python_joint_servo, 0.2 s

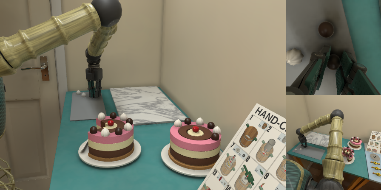R joints 116 12 58 104 112 61 43, 658 106 18, -1 0 -100, 58 -82 0, 22. Torso joints 594. Camera 105 -1199 481, 53 79 -32, 83 -55 2
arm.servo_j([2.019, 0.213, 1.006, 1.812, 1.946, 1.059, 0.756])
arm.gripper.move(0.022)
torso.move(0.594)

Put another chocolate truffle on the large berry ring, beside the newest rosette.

arm.servo_j([2.041, 0.227, 1.020, 1.819, 1.965, 1.079, 0.746])
arm.gripper.move(0.018)
